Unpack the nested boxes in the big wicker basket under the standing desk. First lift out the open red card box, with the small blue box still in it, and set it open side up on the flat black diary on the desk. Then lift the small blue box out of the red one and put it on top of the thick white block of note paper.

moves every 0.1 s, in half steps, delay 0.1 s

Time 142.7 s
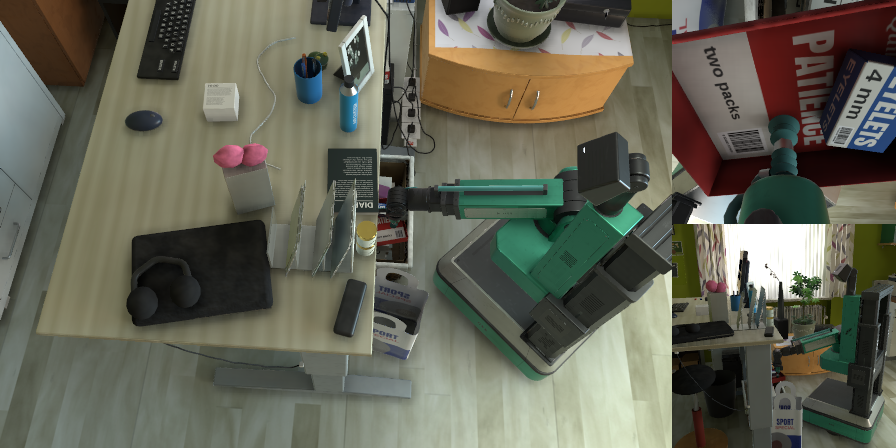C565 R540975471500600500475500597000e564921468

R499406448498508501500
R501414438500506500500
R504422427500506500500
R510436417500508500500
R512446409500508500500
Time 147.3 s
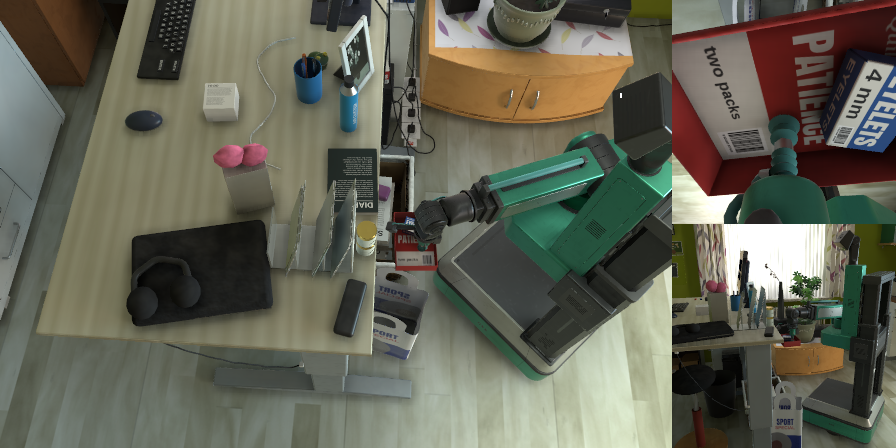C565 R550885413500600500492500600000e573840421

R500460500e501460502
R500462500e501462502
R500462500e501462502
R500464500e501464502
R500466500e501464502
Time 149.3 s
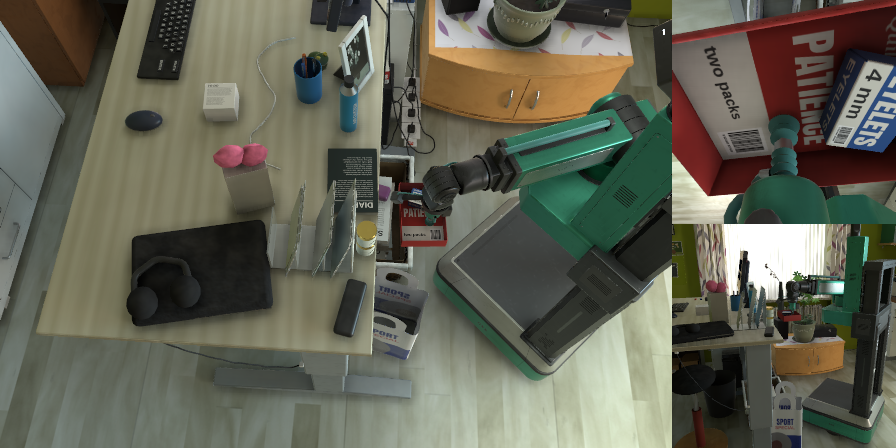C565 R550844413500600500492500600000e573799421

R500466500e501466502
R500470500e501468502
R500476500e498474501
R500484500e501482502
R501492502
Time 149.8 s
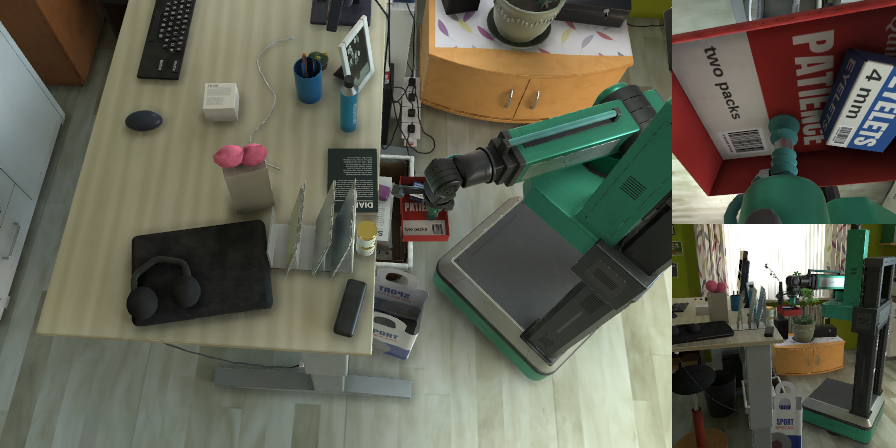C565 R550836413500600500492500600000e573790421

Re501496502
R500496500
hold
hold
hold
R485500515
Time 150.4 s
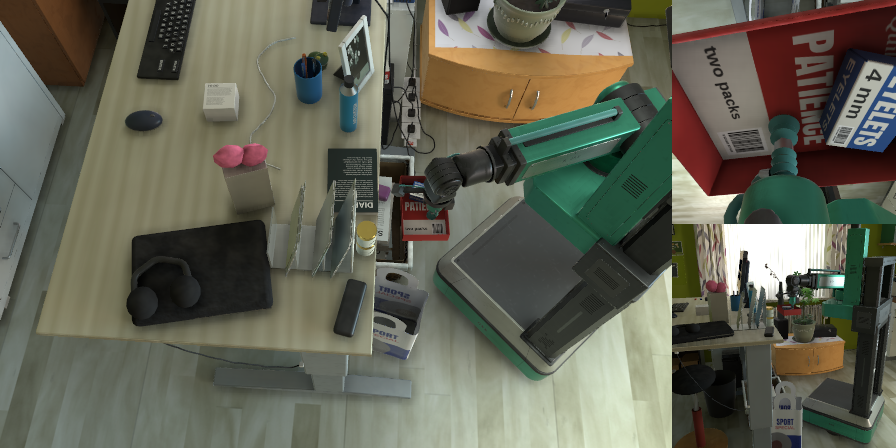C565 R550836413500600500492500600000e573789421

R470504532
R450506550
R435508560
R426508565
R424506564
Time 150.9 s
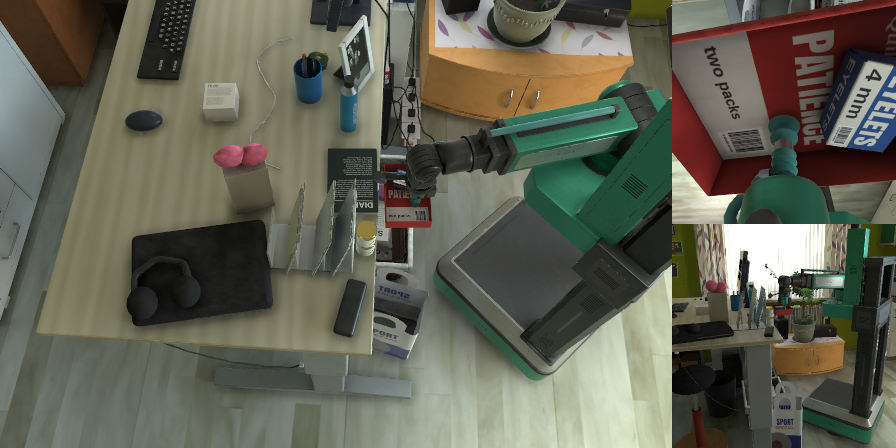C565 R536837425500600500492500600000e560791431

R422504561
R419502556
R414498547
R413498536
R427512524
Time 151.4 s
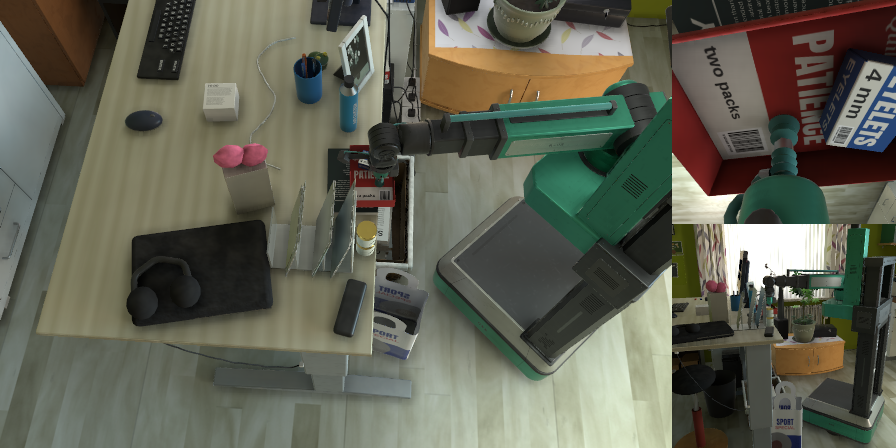C565 R516838438500600500492500600000e544791440

R449528514
R473532508
R490528503
R498520501
R500514500
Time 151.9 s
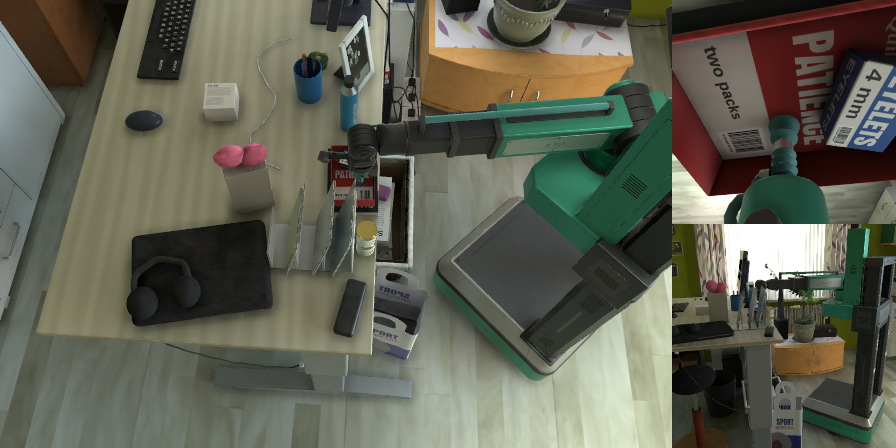C565 R507845441500600500492500600000e532796443

R500508500
hold
hold
R500506500500500500530
hold
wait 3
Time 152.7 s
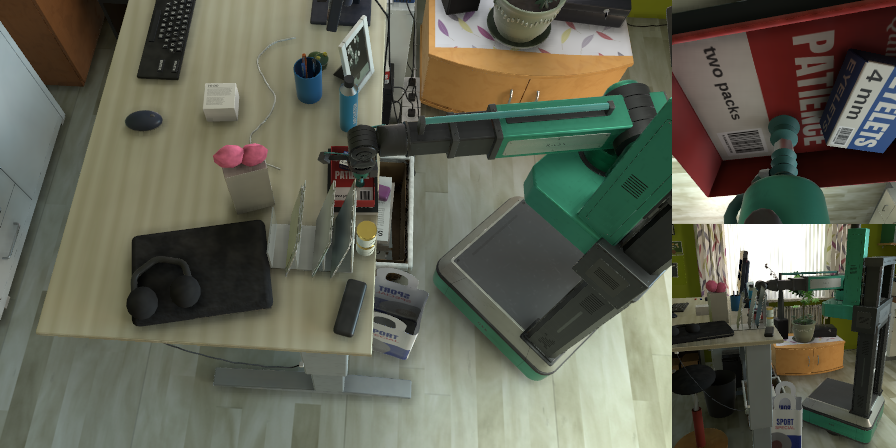C565 R507845441500600500492500600000e532797443

hold
hold
hold
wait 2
R500488500
R500472500
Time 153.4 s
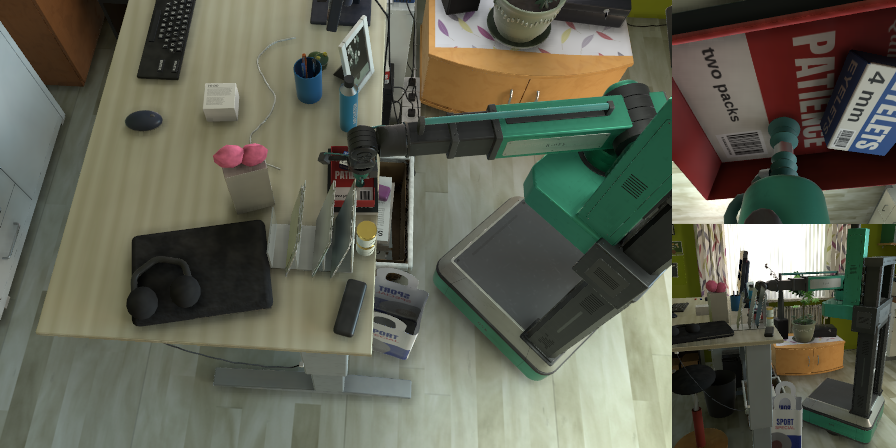C565 R507846441500600500492500600040e532797443

R498454501
R498446505
R494452522
R485466540
R480484552
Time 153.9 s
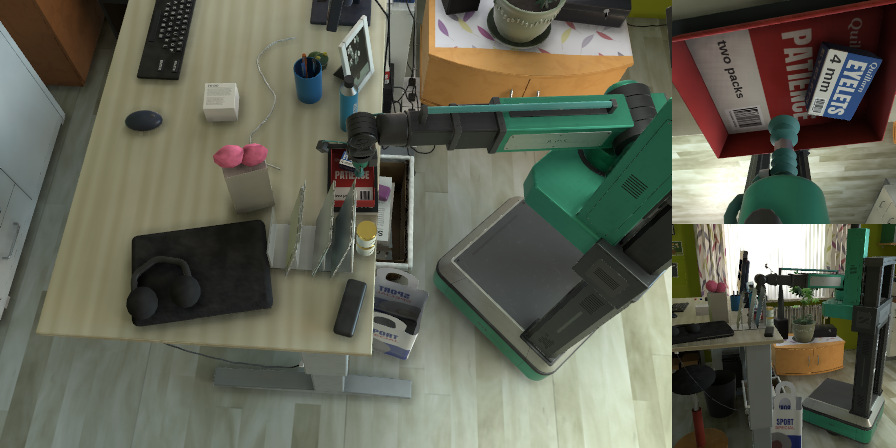C565 R506834444500600500492500600040e531788444

R478498555500500500460
R484514545
R490524528
R496526514
R498520505
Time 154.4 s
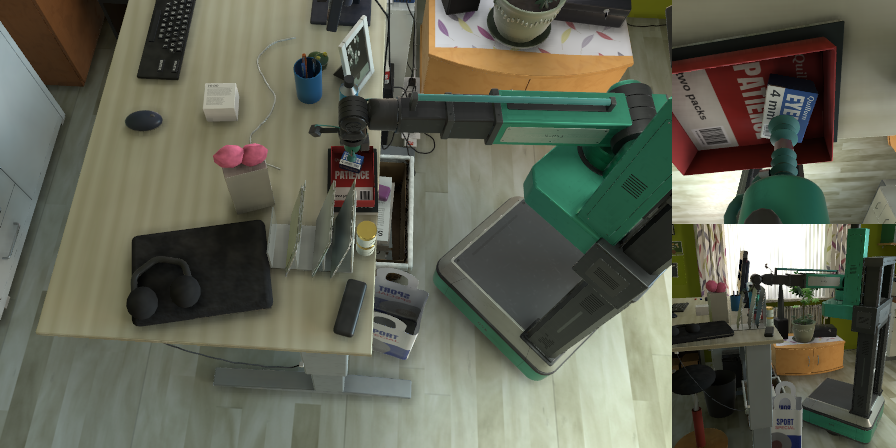C565 R501836454500600500492500600000e527789454

R499514503
R500510500
hold
hold
R502498499
R500486500e500484500
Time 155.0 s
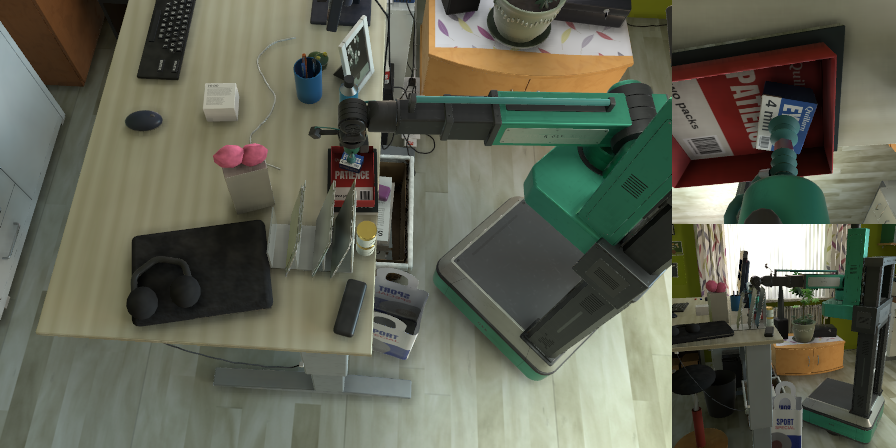C565 R501839455500600500492500600000e526792455

R500468500e500466500
R500454500e498454501
R500454500e500454500
R500464500e500464500
R500482500
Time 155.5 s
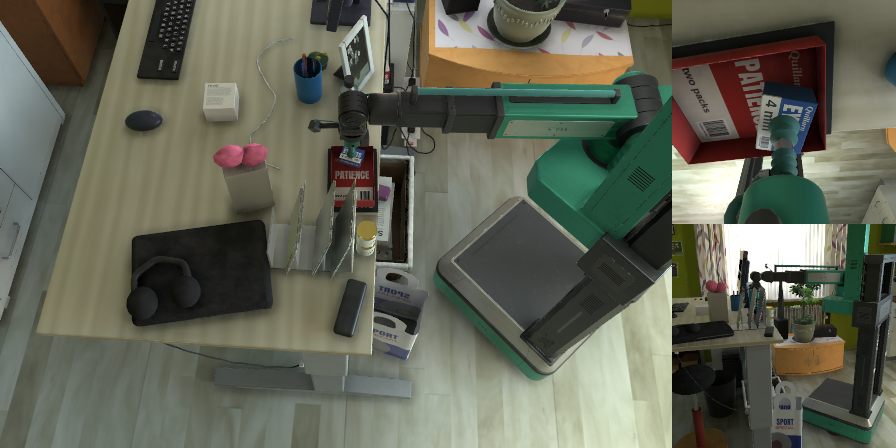C565 R501830455500600500492500600000e526782455

hold
R500498500
hold
hold
R489480506
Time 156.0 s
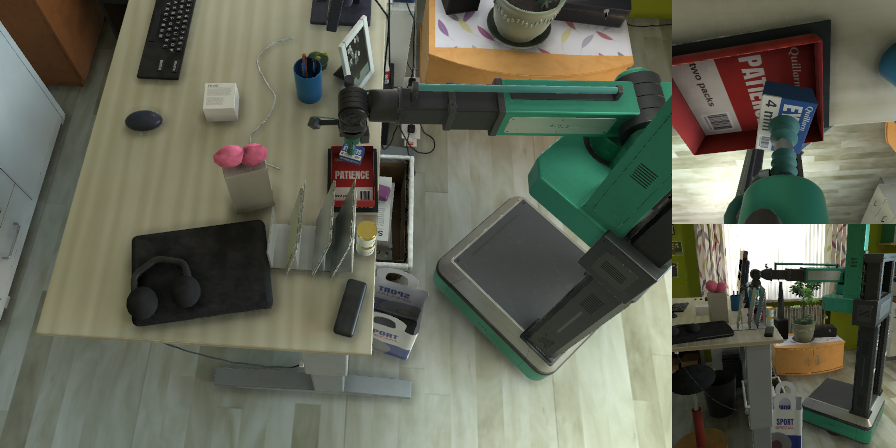C565 R501828455500600500492500600000e526781455

R475466513
R446470530
R420484546
R404494554
R401500556
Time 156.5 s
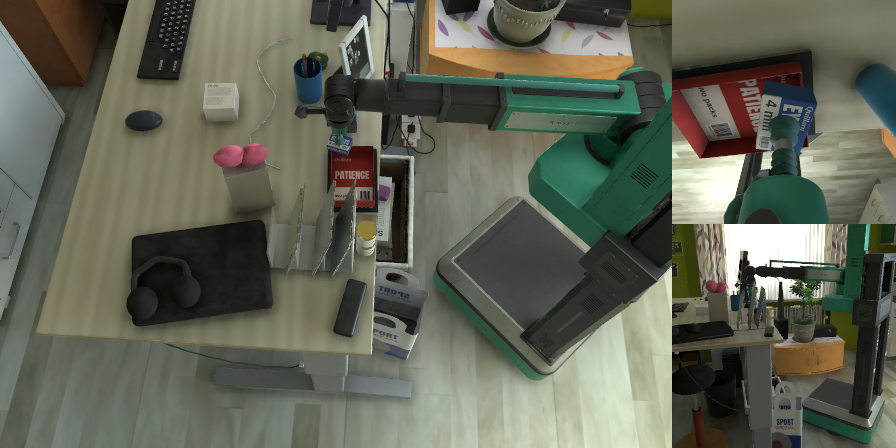C565 R491823460500600500492500600000e516776459

R403502553
R403502555
R403500555
R404498554
R403496555
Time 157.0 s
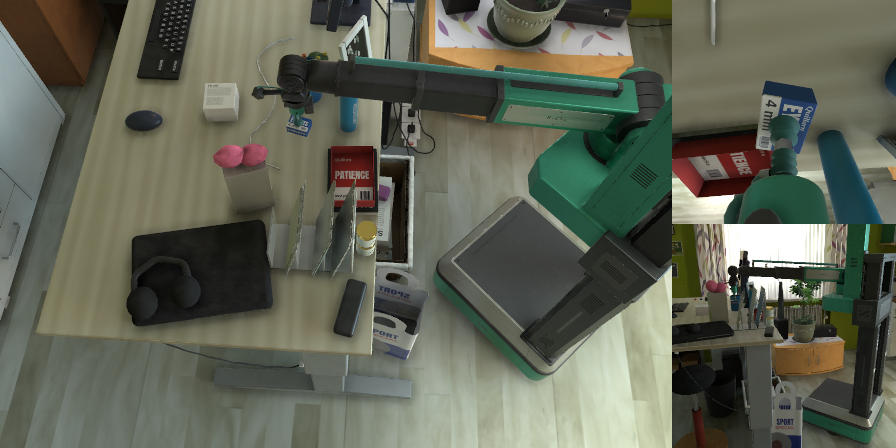C565 R465823474500600500492500600000e490776472

R403496555
R403494555
R403490555
R402486554
R404486554
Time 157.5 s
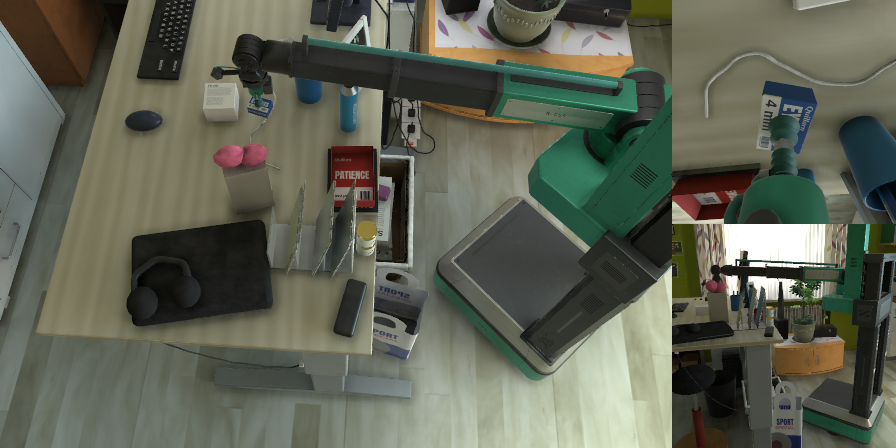C565 R440822488500600500492500600000e464775484

R404488554
R408494552
R426514540
R451534527
R474540514
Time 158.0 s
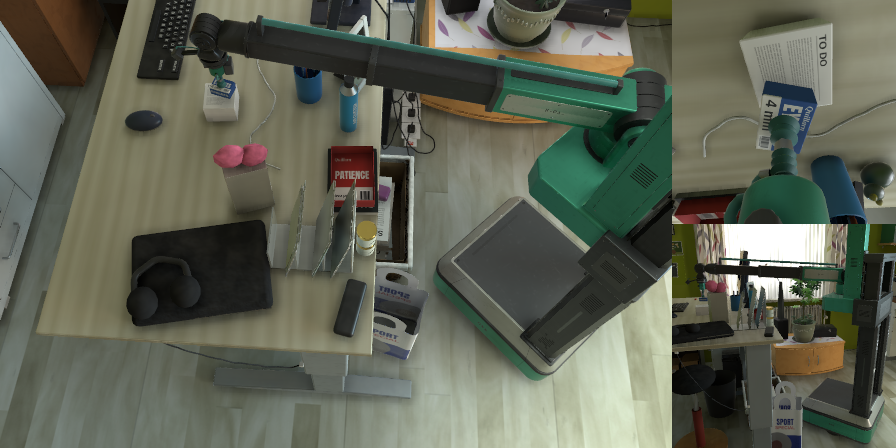C565 R416821501500600500492500600000e440774496

R490534507
R499524503
R500516500
R500508500
hold
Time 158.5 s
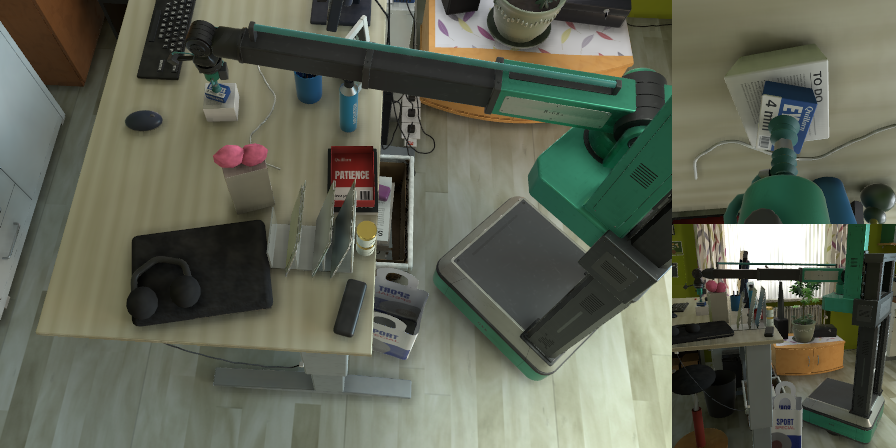C565 R412828503500600500492500600000e437781498

hold
R502504499500500500530
hold
hold
R500502500
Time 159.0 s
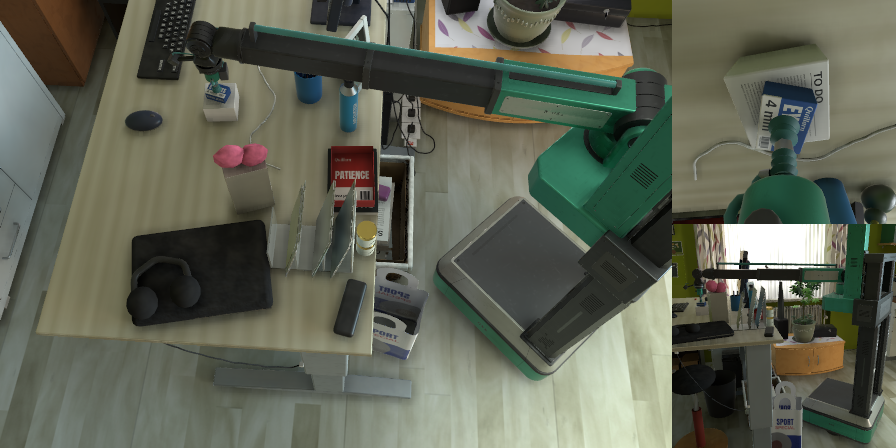C565 R412829503500600500492500600040e437781498

hold
hold
R500490500
R500470500
R506442499
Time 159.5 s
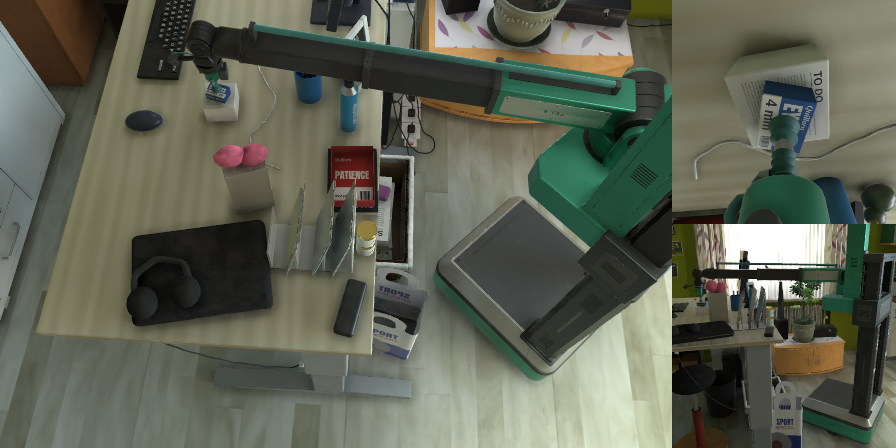C565 R412827503500600500492500600040e437781498

R516418496
R524410494
R528422494
R527442495
R521462497
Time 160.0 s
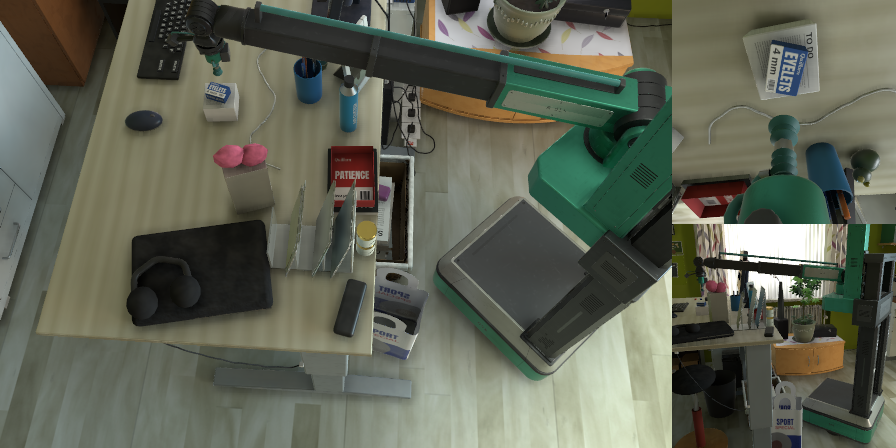C565 R417808502500600500492500600040e441764497

R512476498
hold
hold
hold
hold
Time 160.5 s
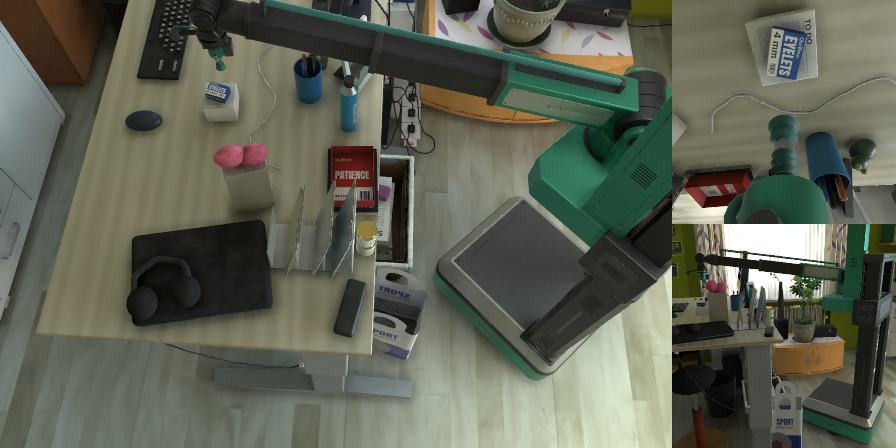C565 R420804501500600500492500600040e444759497

hold
hold
hold
hold
hold
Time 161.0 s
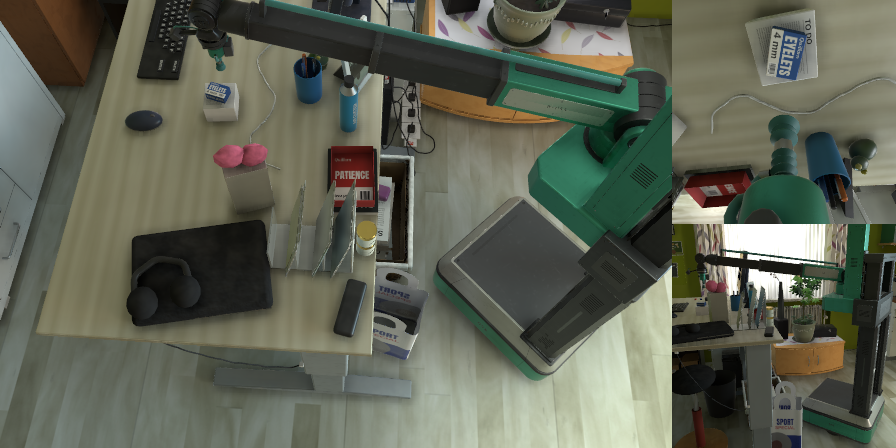C565 R420804501500600500492500600040e444759497

hold
hold
hold
hold
hold
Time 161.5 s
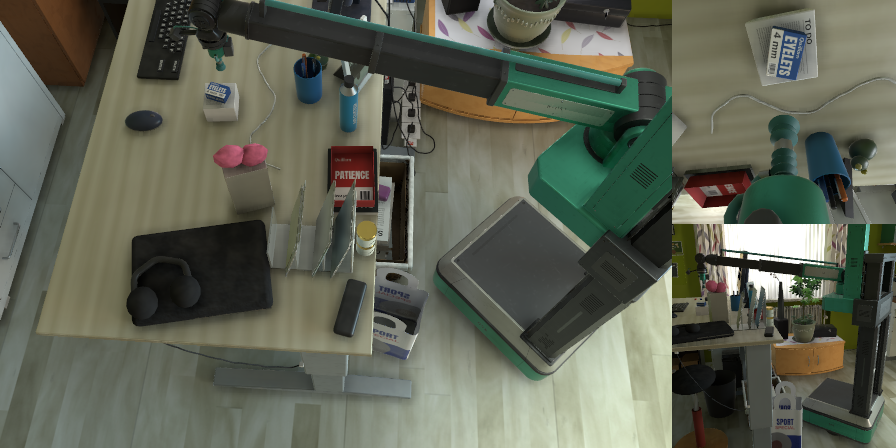C565 R420804501500600500492500600040e444759497

done
